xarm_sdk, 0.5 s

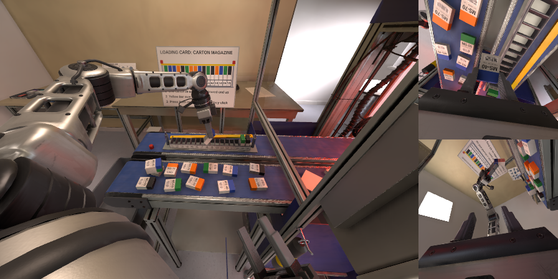R 252 43 1054, 47 84 26, -24 40 -88, 57. L 505 332 1034, 8 -23 -97, 78 62 -9, 43. Base. Head 36 38. Camera 110 51 1373, 64 46 -61, 59 -81 0
right.set_servo_cartesian([252.1, 43.5, 1054.5, -73.8, 23.2, -22.6])
right.set_gripper_position(441)
left.set_servo_cartesian([504.6, 332.3, 1034.2, -175.0, 13.2, 129.4])
left.set_gripper_position(333)
base.move(0.0, 0.0, 0.0)
head.move(36.0, 37.9)

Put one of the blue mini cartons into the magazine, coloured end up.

right.set_servo_cartesian([252.3, 43.4, 1054.5, -73.8, 23.2, -22.6])
left.set_servo_cartesian([615.2, 266.4, 1037.0, -179.2, 48.3, 123.6])
left.set_gripper_position(297)
base.move(-0.2, 0.0, 0.0)
head.move(35.9, 37.9)
